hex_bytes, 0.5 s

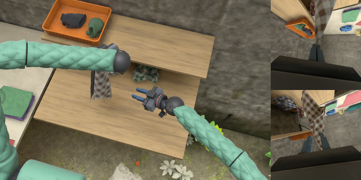R 13 1331 679, -80 34 48, -52 0 -86, 30. L -164 1130 784, -52 58 63, -77 0 -64, 2. Base. Camera 1705, 0 89 46, 100 -1 0

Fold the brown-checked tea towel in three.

800800800800800800BA9800800800800800800FFF800800800
